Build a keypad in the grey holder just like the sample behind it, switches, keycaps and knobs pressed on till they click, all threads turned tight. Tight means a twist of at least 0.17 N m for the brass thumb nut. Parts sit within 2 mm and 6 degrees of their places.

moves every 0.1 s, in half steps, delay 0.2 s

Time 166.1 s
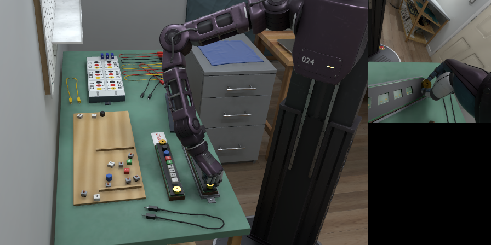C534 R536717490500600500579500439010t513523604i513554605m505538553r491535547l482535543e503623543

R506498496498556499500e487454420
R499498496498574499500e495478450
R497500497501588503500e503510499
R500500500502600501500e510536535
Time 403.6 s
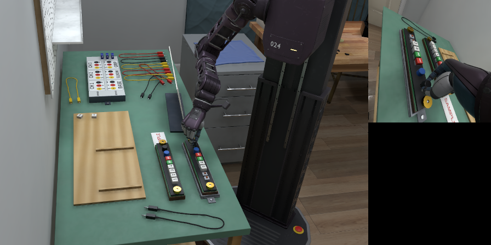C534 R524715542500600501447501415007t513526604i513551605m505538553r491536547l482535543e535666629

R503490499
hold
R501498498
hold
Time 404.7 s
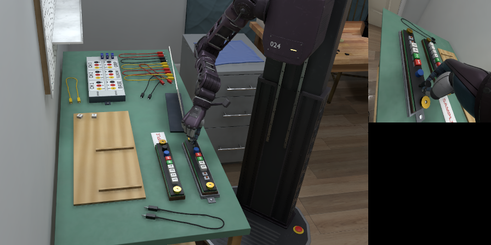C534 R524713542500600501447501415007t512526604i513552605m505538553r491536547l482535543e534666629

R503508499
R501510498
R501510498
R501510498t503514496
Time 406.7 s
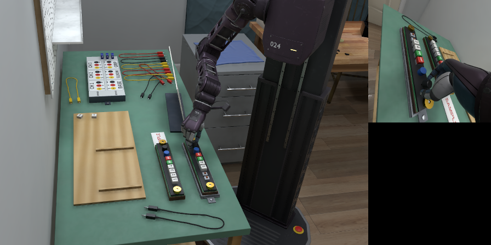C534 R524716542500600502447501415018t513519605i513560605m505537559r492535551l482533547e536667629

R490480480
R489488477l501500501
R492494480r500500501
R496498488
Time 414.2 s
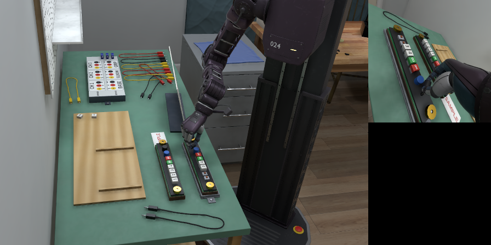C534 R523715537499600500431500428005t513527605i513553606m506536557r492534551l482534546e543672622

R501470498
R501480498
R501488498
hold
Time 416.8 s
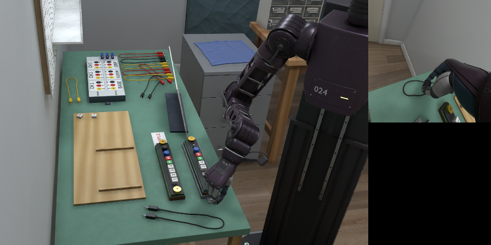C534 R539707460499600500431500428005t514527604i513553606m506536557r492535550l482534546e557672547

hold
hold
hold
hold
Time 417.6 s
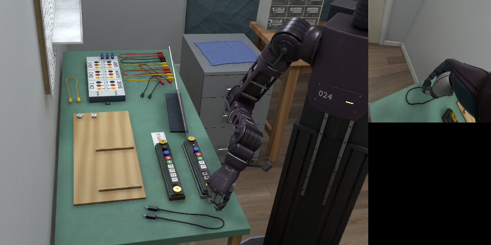C534 R541706456499600500431500428005t514527604i513553606m506536557r492535550l482534546e558672540

Re568520487
R500500500e562516485
R482502511t501506499i501493498m500501499e530506499
R458502524i500494498e490492518
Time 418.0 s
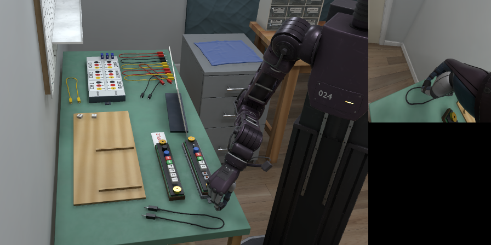C534 R541706456500600500431500428005t514527605i513553606m506536557r492535550l482534546e567675539

R427504543
R403506556t500506498
R393504562
R391504563t499507498i501493498
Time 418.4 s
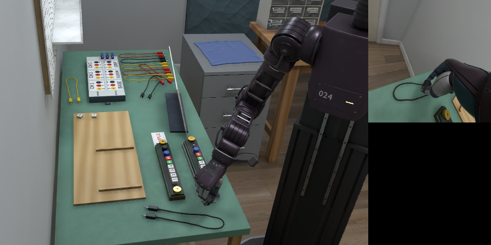C534 R530707462499600500431500428006t515526605i513552605m506537556r492535550l482534546e567674542

R390504565t499508498i501492498m500500499l500501499
R390506565500498500500t500509497i502491497m500500498r499500498
R393506563500484500500t501511497i502489497l500501498
R396506560500466500500t501512496i502488496m500500498
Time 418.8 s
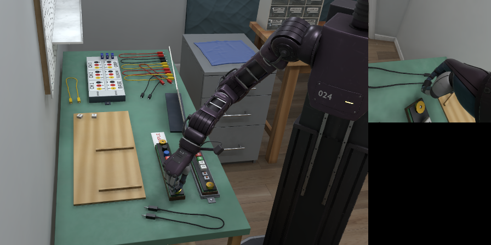C534 R507708475500600500431500428006t514527605i513552605m506538556r492535550l482534545e554664551

R401504558500454500500r500501499
R406502555500452500500r500501499l500500499e410406500
R408502554502452501500i502488496e441456474
R409504552501452503500e461504451
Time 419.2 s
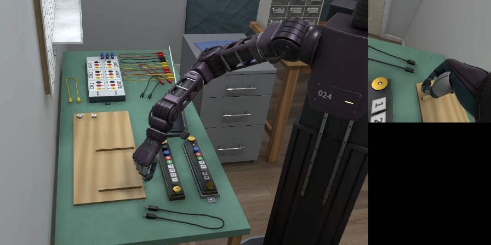C534 R486710487501600500451501413005t514528604i513552605m506538554r491536548l482535544e535646558

R417512546499454502500e466528432
R438534534498464499500
R461548521498476499500
R487546508500486500500
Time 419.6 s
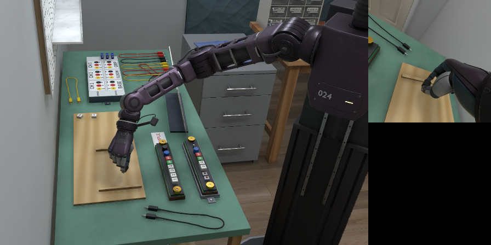C534 R467712498500600500481500402005t514528604i513552605m506538553r491536547l482535543e526643549

R499534502
Rt500509498i502489497m500500499
Rt499505499i501493498
Rt499504499i500494498m500500501r500500501l500500501
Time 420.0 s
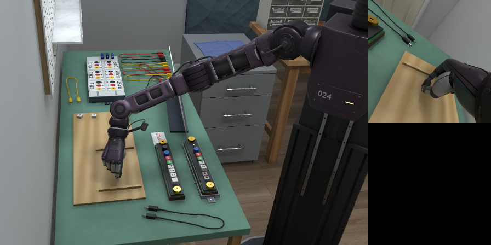C534 R464720499501600499489500401005t514528604i513552605m506538553r491536547l482535543e522648535

hold
R503500499t500506498m500500503r500499502l501499502
Ri501495499
hold
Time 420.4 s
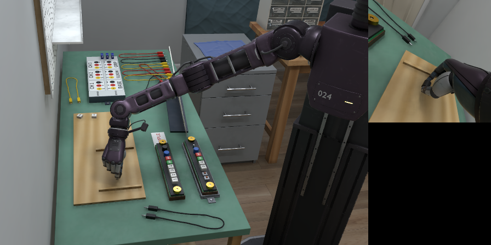C534 R464721499500600500489500401006t514526605i513552605m506537554r491536548l481535544e522649535

hold
hold
hold
R504496501
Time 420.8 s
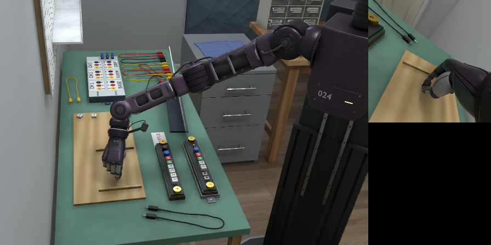C534 R464721499500600500489500401005t514527604i513553606m506537556r491535549l482534545e522649535

hold
hold
hold
R503502499
R503506499
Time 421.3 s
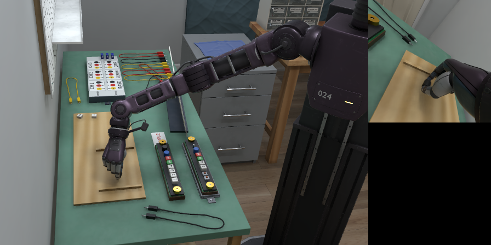C534 R464720500500600500489500401005t514527604i513553606m506537556r491535549l482534545e522648535

R503506499
R503506499
R503506499
R503506499
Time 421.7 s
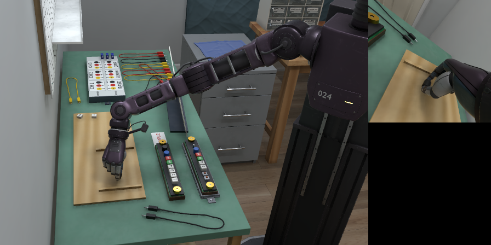C534 R464722499500600500489500401005t514527604i513553606m506537556r491535549l482534545e522649534

hold
R502500501
hold
hold
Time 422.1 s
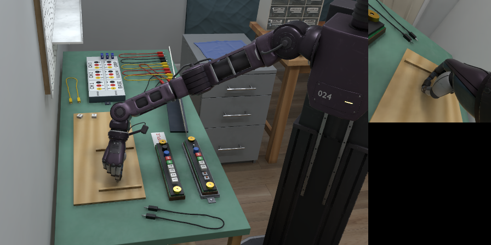C534 R464723499500600500489500401005t514527604i513553606m506537556r491535549l482534545e522649533

hold
Rt500502500i500497499
Rt500501500i500499500
Rt500498500i500502500
Rt500496500i500505500
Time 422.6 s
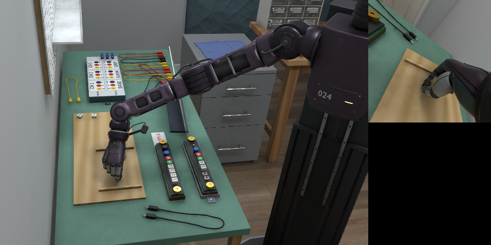C534 R464723500500600500489500401006t514527604i513553606m506537556r491535549l482534545e522649533

Rt500492500i500508500m500500502r500500501l500500501
Rm500499503r500500502l500500502
Rt499496500i500503500m499500504l500500503
Rm499499504
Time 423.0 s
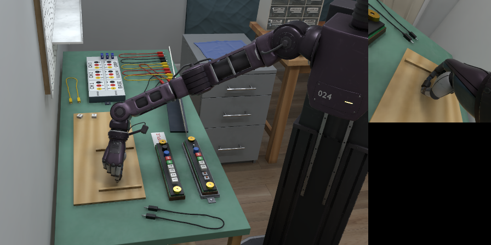C534 R464723500500600500489500401012t514523605i513557606m506537556r491535550l482534545e522649533

Rm500500504r500500502
Rm500500502l500500501
Rm500500501l500500501
Rm500500501r500500502l500500501
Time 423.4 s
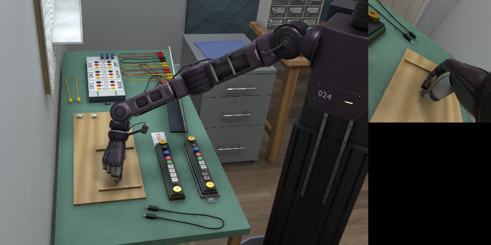C534 R464723500500600500489500401017t513519605i513561606m505536561r492535552l482534548e522649533

R503492499
R503480499
R503472499r500499501
R503468499
R503474499
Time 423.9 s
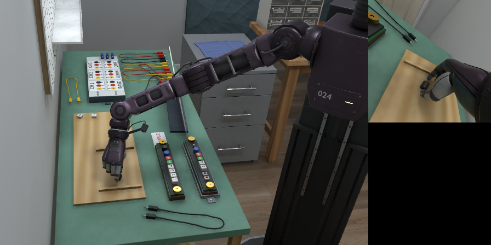C534 R464721500500600500489500401017t513519605i513561606m505536562r492535554l482534549e522649534

Rr500500501
hold
R503498499
hold
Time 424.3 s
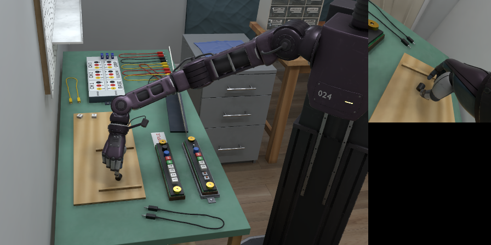C534 R464717500500600500489500401017t513519605i513561606m505537563r492534556l482534549e522647538

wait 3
R503498499502514507500
R503496499504528512500
R504494499507542517500
R503492499508552521500
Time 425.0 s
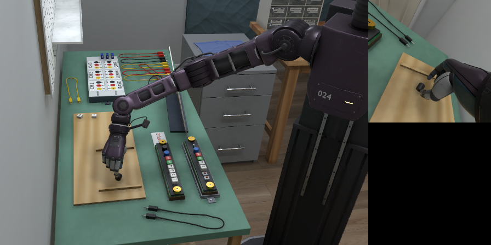C534 R464717499498600501483501401017t513519605i513561606m505537563r492534556l482534549e523647540

R504496493508552521500e511474542
R506498487506548519500e521506520
R504500487508548515500e538548500
R501502490513554517500
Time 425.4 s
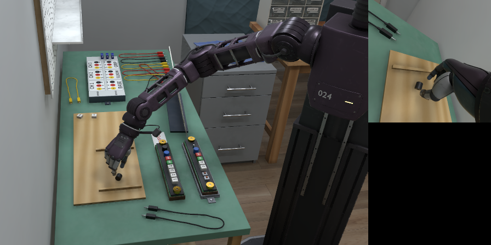C534 R464716499486598510451501413017t513519605i513561606m505537563r492534556l482534549e527642551

R498502493519560519500
R498502493522566518500
R497504491524566516500
R497506491527566513500
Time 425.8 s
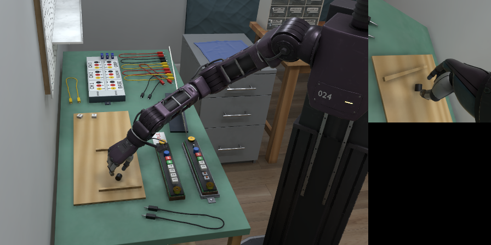C534 R464716498481595525422501437017t513519605i513561606m505537563r492534556l482534549e536655548

R497506491528566509500
R499506489528566505500
R497506491528564503500e478508375
R497504491525558500500e485500368
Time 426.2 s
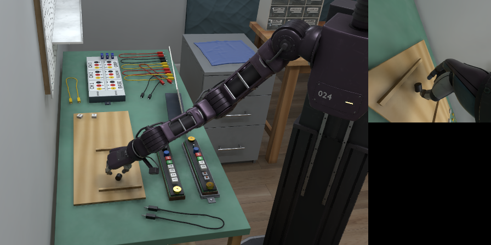C534 R463717497489587548402500479017t513519605i513561606m505537563r492534556l482534549e540667530

R499504491522546499500e489492374
R501506490516532497500e490486404
R503506491509518497500e487482439
R504504495505508497500
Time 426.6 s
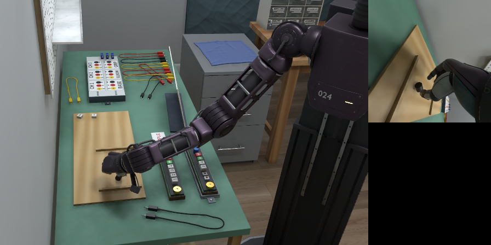C534 R463718496509579561401499516017t513519605i513560606m505537563r492534556l482534549e538668505

hold
hold
hold
hold
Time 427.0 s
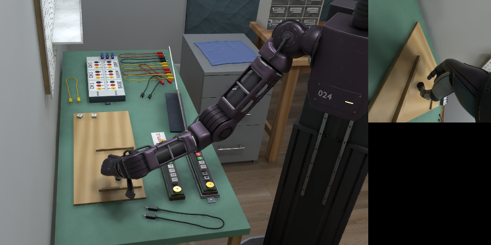C534 R463718495514577563402500521017t513519605i513560606m505537563r492534556l482534549e536666497

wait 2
R503504503
R504508508
R503510511e505504497
R502510513e508506496
R504512512e508506496
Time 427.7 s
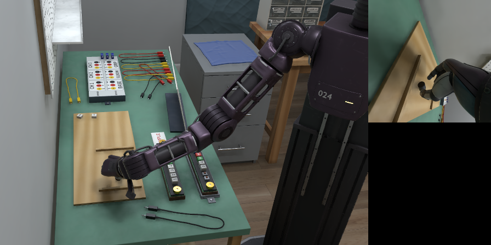C534 R463719496514576563402500521017t513519605i513560606m505537563r492534556l482534549e536666497

R504512512e506504500
R504512512e504502499
R503510509500498500500e504502501
R502506507e502502501
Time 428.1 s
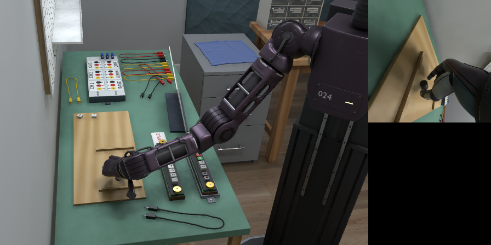C534 R463722499514576563402500521017t513519605i513560606m505537563r492534556l482534549e538667497

Re502500501
hold
R503498499
hold
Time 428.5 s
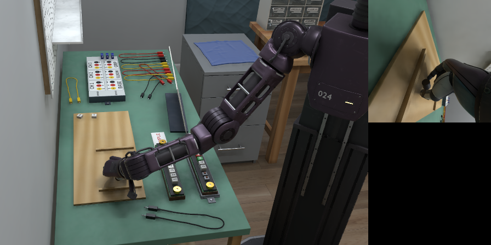C534 R463724500513576563402500520017t513519605i513560606m505537563r492534556l482534549e538667497

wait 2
Rt500505500i500494500l501499501
hold
Rt500505500i500494500
Rt500504500i500493500
Rt499504500i500493500
